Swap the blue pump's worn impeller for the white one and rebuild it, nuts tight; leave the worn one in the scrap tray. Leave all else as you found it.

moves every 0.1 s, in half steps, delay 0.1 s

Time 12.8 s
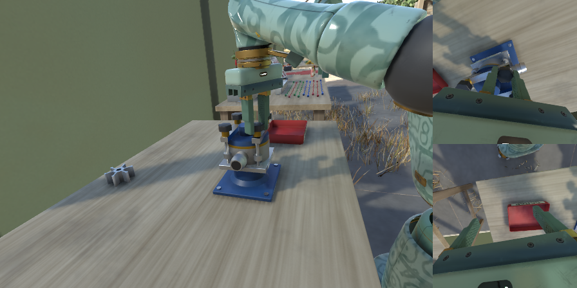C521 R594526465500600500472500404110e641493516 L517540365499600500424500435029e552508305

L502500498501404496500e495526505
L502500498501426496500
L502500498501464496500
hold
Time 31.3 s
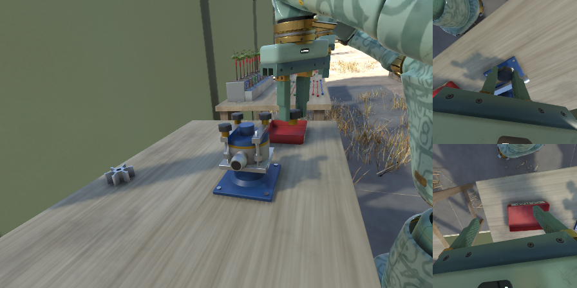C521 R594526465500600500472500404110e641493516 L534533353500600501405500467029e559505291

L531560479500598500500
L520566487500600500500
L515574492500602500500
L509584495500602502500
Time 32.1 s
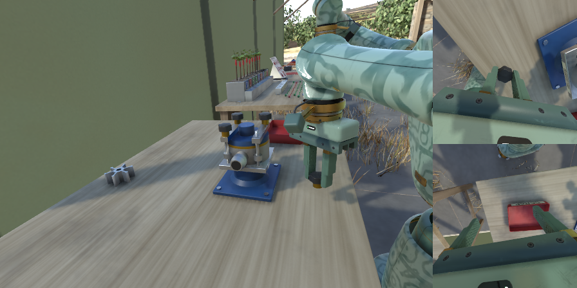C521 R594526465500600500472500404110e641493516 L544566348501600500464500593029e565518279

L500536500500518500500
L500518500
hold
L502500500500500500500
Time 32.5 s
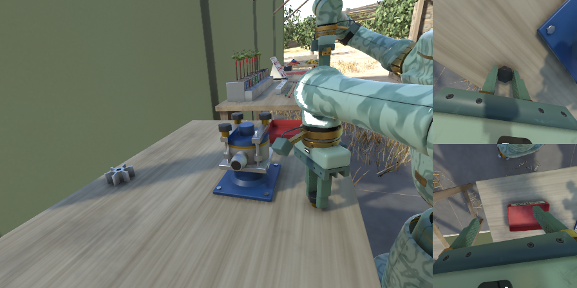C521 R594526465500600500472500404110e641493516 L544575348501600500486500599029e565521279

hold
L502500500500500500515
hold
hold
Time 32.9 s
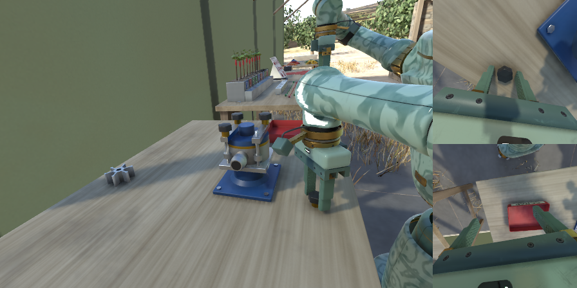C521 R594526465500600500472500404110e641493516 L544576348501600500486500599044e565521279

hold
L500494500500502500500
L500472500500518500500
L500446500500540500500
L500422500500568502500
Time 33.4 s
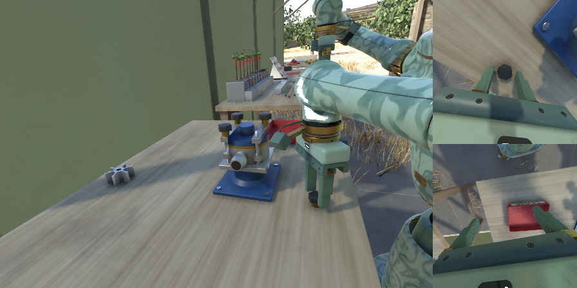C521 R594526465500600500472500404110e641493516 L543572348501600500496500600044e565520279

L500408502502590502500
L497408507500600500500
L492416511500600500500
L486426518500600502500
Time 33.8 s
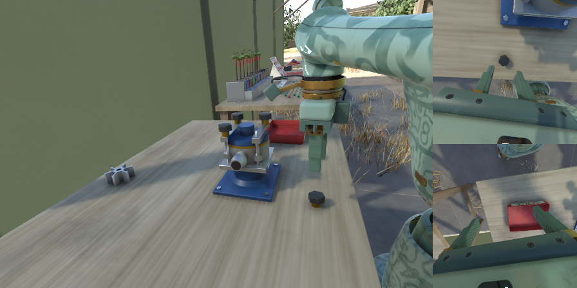C521 R594526465500600500472500404110e641493516 L543552349501600500560499580044e565510280

L481432525500602502500
L475442534500602500500
L470452543500602502500
L465462550500602502500
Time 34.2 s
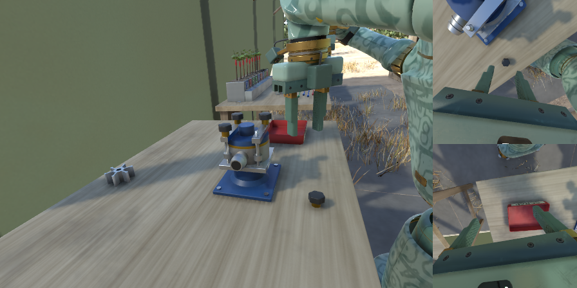C521 R594526465500600500472500404110e641493516 L537538355501600500599499515044e563499288

L460470556502602502500
L453482563502600502500
L448488570500600502500
L444494575500602502500
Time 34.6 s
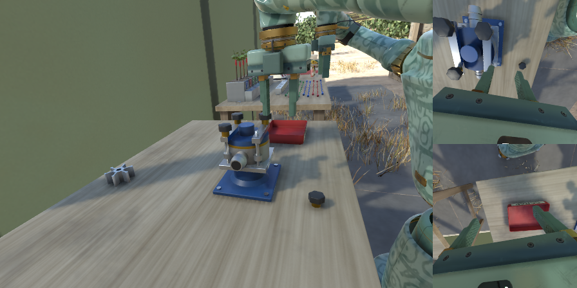C521 R594526465500600500472500404110e641493516 L528533368501600500582499442044e558492302

L443500579502602502500
L443502579503600504500
L444502575503596504500
L458500557502574502500
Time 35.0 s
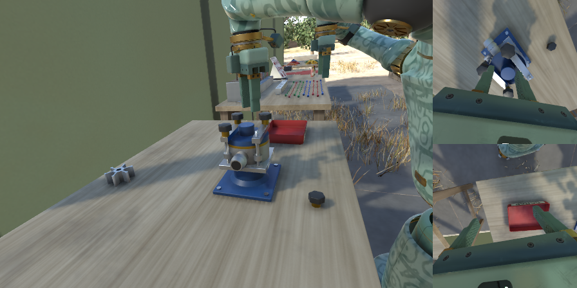C521 R594526465500600500472500404110e641493516 L515532385501600500518500402044e554488323

L475502538500550502500e509488561
L485502522501528504500e516474542
L493498509e513480518
L498498500502502502500
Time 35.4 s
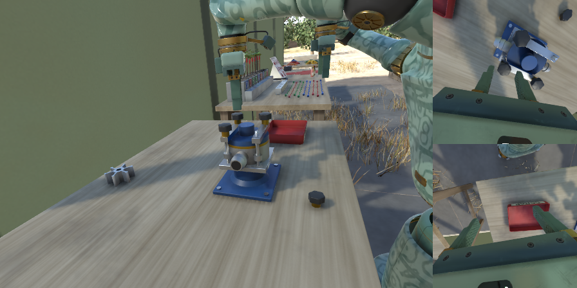C521 R594526465500600500472500404110e641493516 L509533393501600500485500401044e556486338

hold
L500500498500500500500
hold
hold
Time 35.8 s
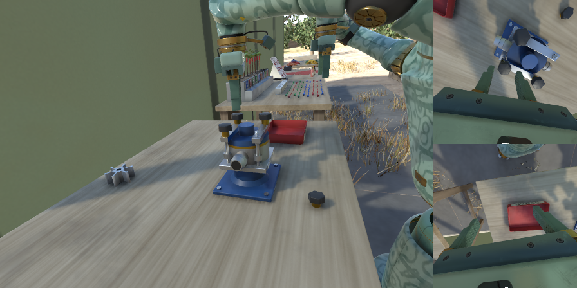C521 R594526465500600500472500404110e641493516 L509533393501600501485501401044e556485339

L502498500498466500500
L502498500498432500500
L502498500498420500500
L500498500500420498500
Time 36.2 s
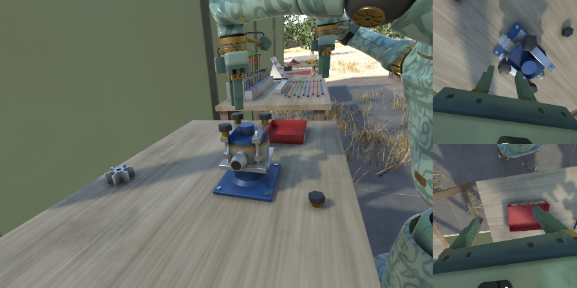C521 R594526465500600500472500404110e641493516 L509533393500600500518499402044e557485339

L500498500500420500500
L500502500500426500500
L502512500500454500500
L502526500
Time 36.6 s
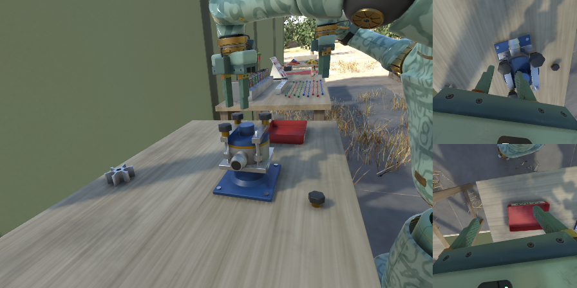C521 R594526465500600500472500404110e641493516 L509533393501600499568499426044e556485340

L500532500
L500530500500500500496
L502520500
L502510500500492500460
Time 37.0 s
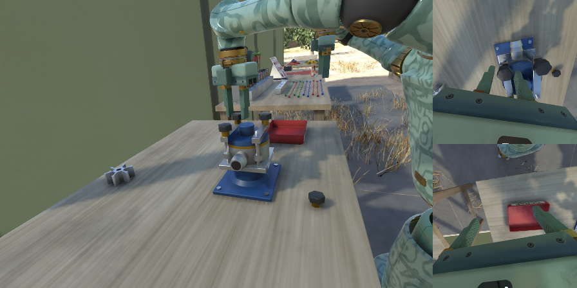C521 R594526465500600500472500404110e641493516 L509540393501600499570499429040e555488338

L502502498500452500500
L502500498500406500500
L502500498500386500500
L502500498500382500500
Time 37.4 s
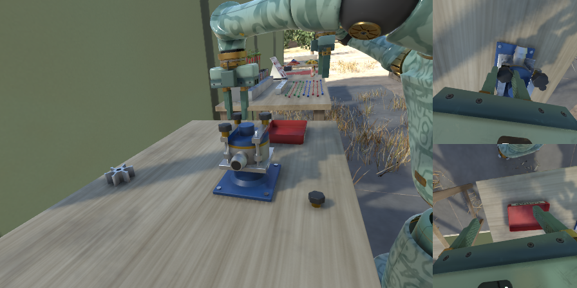C521 R594526465500600500472500404110e641493516 L509540393501600499595499468029e554489338

L502500498500382500500
L504500497500382500500
L504500497500382498500
L504500499500382498500
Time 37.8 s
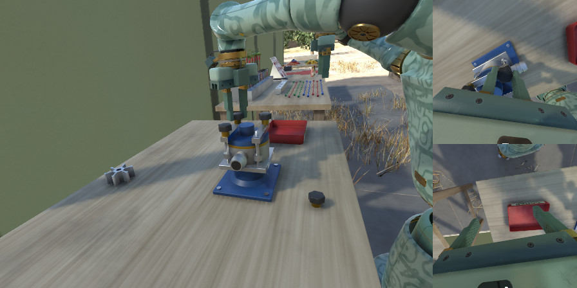C521 R594526465500600500472500404110e641493516 L508540393500600500584500554029e554489338

L506500499500382498500
L506500499500382498500
L506500499500380498500
L506500499500382498500
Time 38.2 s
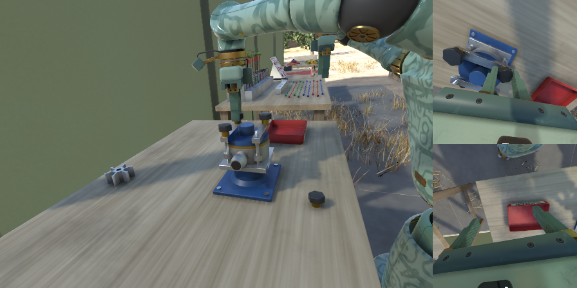C521 R594526465500600500472500404110e641493516 L508540393500600499510501600029e554489337

L506500501500382498500
L506500501502382498500
L506500501502382498500
L507500503502382498500
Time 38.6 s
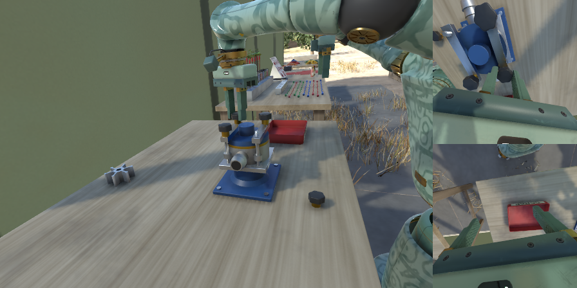C521 R594526465500600500472500404110e641493516 L508540393500600499428501570029e554490337

L505500503502382498500
L505500503502382498500
L505500503502382498500
L505500503502384498500
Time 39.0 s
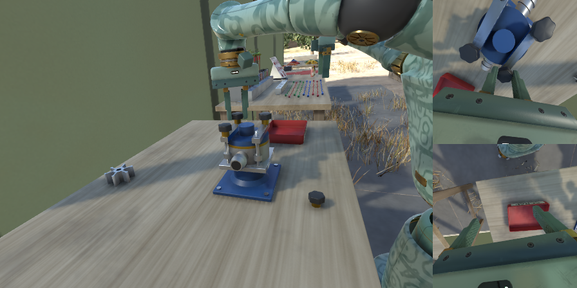C521 R594526465500600500472500404110e641493516 L509540393500600499403500476029e553491337

L503500504502384498500
L503500504502388500500
L503500504502418500500
Re500502500 L503502504502452500500e487532496
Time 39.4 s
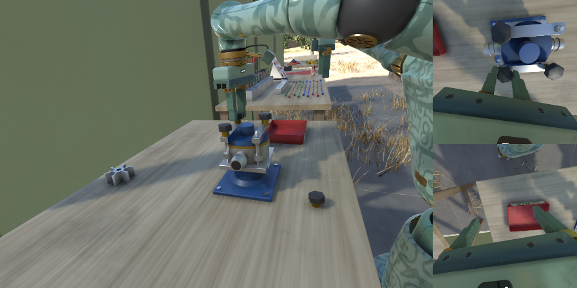C521 R594526465500600500472500404110e641493516 L509540393500600499443499418029e553491337

L503502504500468500500e473576496
L503502504502468500500e474584500
L502502502504466499500
L502502502504468499500
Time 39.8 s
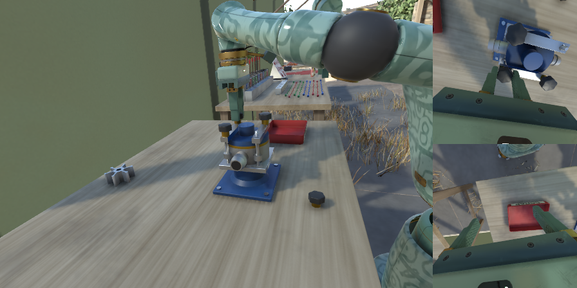C521 R594526465500600500472500404110e641493516 L509540393500600498467498406029e549502337

L502502502504468497500
L502502502504502497512
L502502502504562499500
L500500502504604499500e503476492
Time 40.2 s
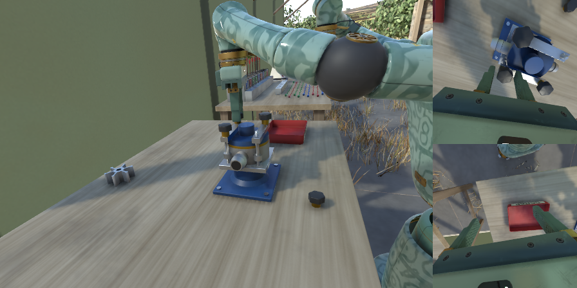C521 R594526465500600500472500404110e641493516 L509540393500600499470499404041e548510339

L500498500502616500500
L502496500502616500500
L502498500502616500500
L500498498500618500500
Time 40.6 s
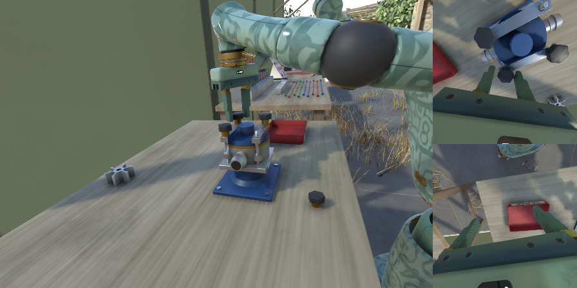C521 R594526465500600500472500404110e641493516 L509540393501600500408501462041e549505337

L502498498500616502500
L502498500502616502500
L500498500500616500500
L500498500500616500500
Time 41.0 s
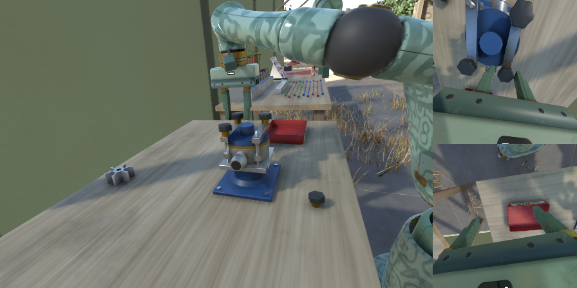C521 R594526465500600500472500404110e641493516 L509540393501600500413501548041e549502336

L502498500502616502500
L502498500502616502500
L500498500500618500500
L500498500500616500500
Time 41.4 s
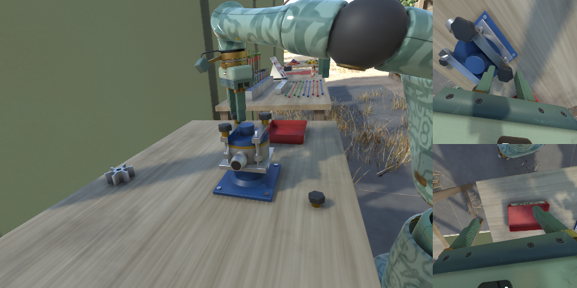C521 R594526465500600500472500404110e641493516 L509540393501600500483500599041e550499336

L502500500500616502500
L502500498502616502500
L500498498502618500500
L500498500500618500500
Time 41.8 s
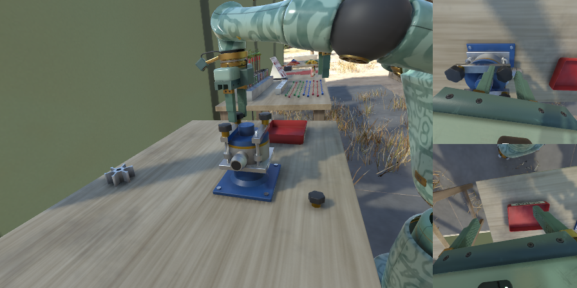C521 R594526465500600500472500404110e641493516 L509540393501600500566500575041e551496336

L502498500500616502500
L502498500502616502500
L502498498502616500500
L502498498500616500500
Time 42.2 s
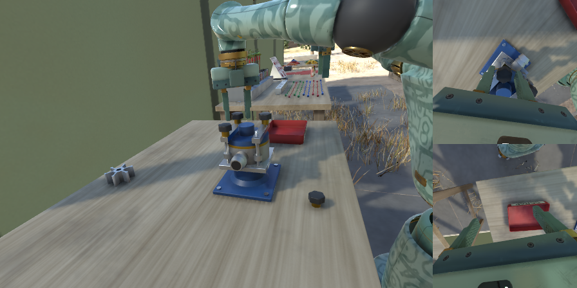C521 R594526465500600500472500404110e641493516 L509540393501600500600499495041e552494336

L500498500500618502500
L500498500500564500460
L502498500500468500500
L502498500500404500500e494512499
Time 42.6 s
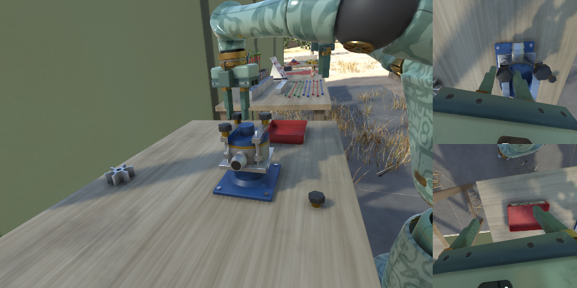C521 R594526465500600500472500404110e641493516 L509540393501600500581499442029e552493337

L502500500500384498500
L504500499500382498500
L504500499500382498500
L504500499500382498500
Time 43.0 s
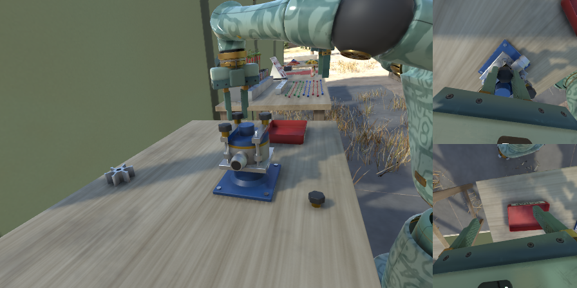C521 R594526465500600500472500404110e641493516 L509540393500600500597500524029e552495336

L504500499500382498500
L504500499500382498500
L504500499500384498500
L504500499500384498500
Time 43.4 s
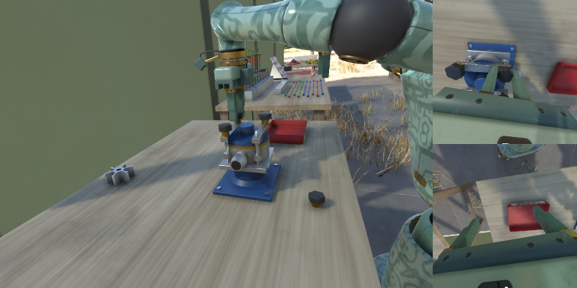C521 R594526465500600500472500404110e641493516 L508540393499600499542501591029e551496336

L504500499500382498500
L504500499502382498500
L506500501502382498500e494520499
L506500501502384498500
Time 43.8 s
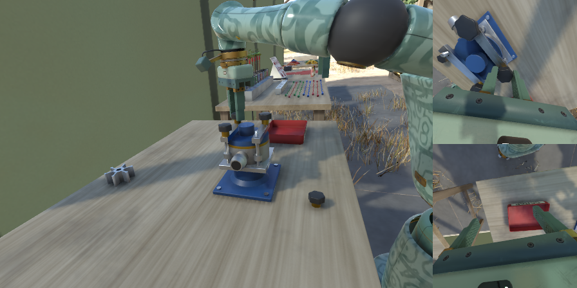C521 R594526465500600500472500404110e641493516 L508540393499600499455501589029e551498336

L504500501502384498500
L504500501502382498500
L504500501502382498500
L504500501502384498500
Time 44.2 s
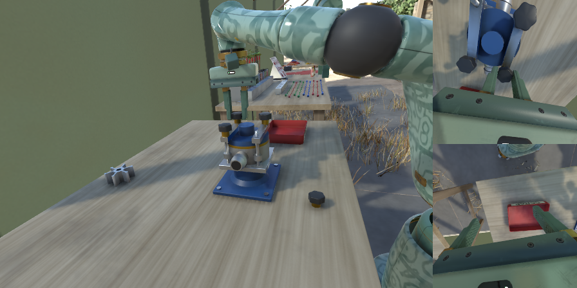C521 R594526465500600500472500404110e641493516 L509540393500600499402500520029e550501336

L504500501500384498500
L504500501500410498500
L504500501500458498500
hold
